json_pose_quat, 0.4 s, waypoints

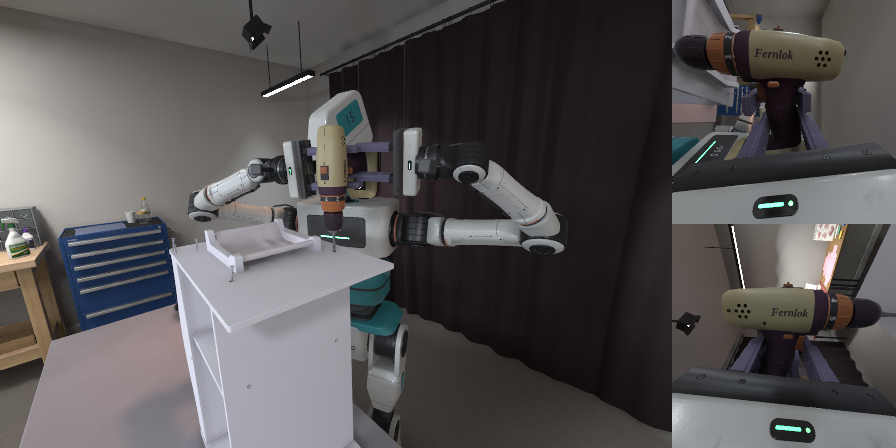R 359 160 689, 6 100 1, -10 2 -99, 61. L 322 119 701, 1 -100 4, 20 4 98, 47. Base. Camera 910 389 703, -87 -44 -22, -44 90 -3
{"right": {"position": [0.359, 0.160, 0.689], "rotation": [0.711, -0.701, 0.056, 0.015], "gripper": 0.061}, "left": {"position": [0.322, 0.119, 0.701], "rotation": [0.717, 0.690, 0.072, -0.069], "gripper": 0.047}, "base": [0.000, 0.000, 0.000]}

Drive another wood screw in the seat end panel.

{"right": {"position": [0.363, 0.160, 0.673], "rotation": [0.705, -0.705, 0.070, 0.027], "gripper": 0.051}, "left": {"position": [0.324, 0.122, 0.694], "rotation": [0.712, 0.693, 0.079, -0.081], "gripper": 0.037}}
